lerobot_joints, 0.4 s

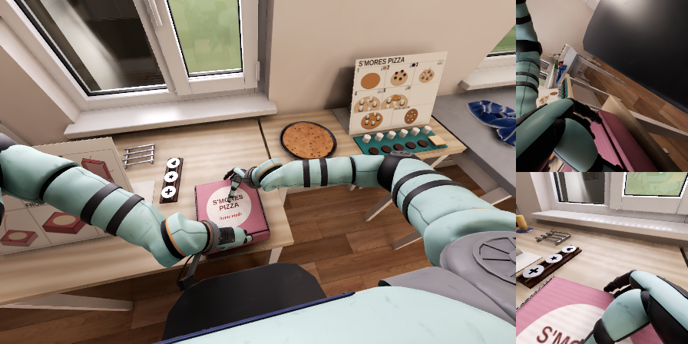R joints 51 39 -76 102 39 -45 118, 435 11 922, -14 65 -75, 99 3 -16, 60, tips 12 -10 102, 13 89 104, 5 37 63. L joints 84 39 -112 136 29 -52 69, 246 9 956, 22 1 -98, -3 100 0, 48, tips 13 2 104, 13 -81 105, 5 -37 62. Torso joints 358. Base. Head -12 52. Camera 81 -15 1480, 58 -13 -81, -21 -98 1
{"right_j1.pos": 51.5, "right_j2.pos": 39.4, "right_j3.pos": -75.9, "right_j4.pos": 102.2, "right_j5.pos": 39.5, "right_j6.pos": -45.4, "right_j7.pos": 118.3, "right_grip.pos": 74, "right_thumb_x.pos": 11.5, "right_thumb_y.pos": -9.9, "right_thumb_z.pos": 101.7, "right_index_x.pos": 13.0, "right_index_y.pos": 88.5, "right_index_z.pos": 103.6, "right_middle_x.pos": 5.2, "right_middle_y.pos": 36.8, "right_middle_z.pos": 62.5, "left_j1.pos": 84.3, "left_j2.pos": 38.7, "left_j3.pos": -112.1, "left_j4.pos": 136.2, "left_j5.pos": 29.0, "left_j6.pos": -52.4, "left_j7.pos": 69.2, "left_grip.pos": 60, "left_thumb_x.pos": 12.7, "left_thumb_y.pos": 2.1, "left_thumb_z.pos": 104.1, "left_index_x.pos": 13.0, "left_index_y.pos": -80.9, "left_index_z.pos": 104.6, "left_middle_x.pos": 5.2, "left_middle_y.pos": -36.7, "left_middle_z.pos": 62.1, "t1.pos": 358.1, "forward.pos": 0.0, "left.pos": 0.0, "turn_left.pos": 0.0, "pan.pos": -12.0, "tilt.pos": 52.1}

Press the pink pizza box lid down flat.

{"right_j1.pos": 49.5, "right_j2.pos": 38.9, "right_j3.pos": -75.0, "right_j4.pos": 102.3, "right_j5.pos": 35.1, "right_j6.pos": -45.7, "right_j7.pos": 118.7, "right_grip.pos": 69, "right_thumb_x.pos": 12.7, "right_thumb_y.pos": -6.0, "right_thumb_z.pos": 102.2, "right_index_x.pos": 13.0, "right_index_y.pos": 88.6, "right_index_z.pos": 103.6, "right_middle_x.pos": 5.2, "right_middle_y.pos": 36.9, "right_middle_z.pos": 62.5, "left_j1.pos": 84.3, "left_j2.pos": 38.7, "left_j3.pos": -112.1, "left_j4.pos": 136.2, "left_j5.pos": 29.0, "left_j6.pos": -52.2, "left_j7.pos": 69.2, "left_grip.pos": 60, "left_thumb_x.pos": 12.8, "left_thumb_y.pos": 1.9, "left_thumb_z.pos": 104.0, "left_index_x.pos": 12.5, "left_index_y.pos": -81.2, "left_index_z.pos": 104.5, "left_middle_x.pos": 5.2, "left_middle_y.pos": -36.6, "left_middle_z.pos": 62.0, "t1.pos": 358.0, "forward.pos": 0.0, "left.pos": -0.1, "turn_left.pos": 0.0, "pan.pos": -12.0, "tilt.pos": 52.1}
